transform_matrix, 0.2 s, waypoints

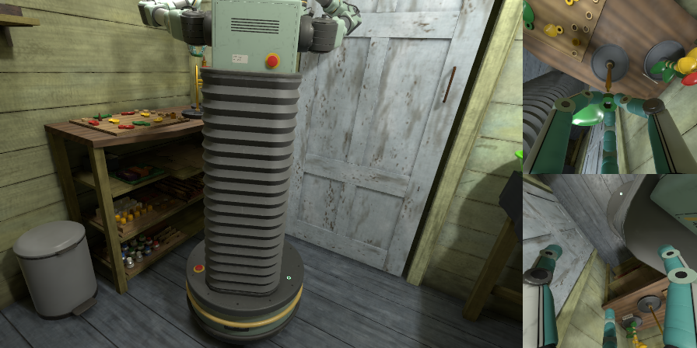R 239 -138 1171, 0 0 -100, 0 100 0, 142, tips 0 -82 147, 71 41 147, -71 41 147. L 524 367 1132, -1 0 -100, 84 54 -1, 20, tips 0 15 146, 17 -10 147, -17 -10 146. Base. Camera -997 -95 1117, 92 5 -39, 8 -100 6
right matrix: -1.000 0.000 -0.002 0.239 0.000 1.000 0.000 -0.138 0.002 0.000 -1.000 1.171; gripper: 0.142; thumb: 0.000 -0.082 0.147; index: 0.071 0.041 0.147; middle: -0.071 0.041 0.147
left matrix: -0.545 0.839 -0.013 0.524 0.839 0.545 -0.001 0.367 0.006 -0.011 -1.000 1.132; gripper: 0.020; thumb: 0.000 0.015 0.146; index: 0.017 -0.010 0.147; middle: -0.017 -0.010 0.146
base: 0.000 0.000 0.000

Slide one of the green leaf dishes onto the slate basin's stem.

right matrix: -1.000 0.000 -0.002 0.239 0.000 1.000 0.001 -0.138 0.002 0.001 -1.000 1.171
left matrix: -0.556 0.831 -0.024 0.522 0.831 0.557 0.002 0.368 0.015 -0.019 -1.000 1.108; gripper: 0.005; thumb: 0.000 0.007 0.143; index: 0.005 -0.004 0.141; middle: -0.005 -0.004 0.140
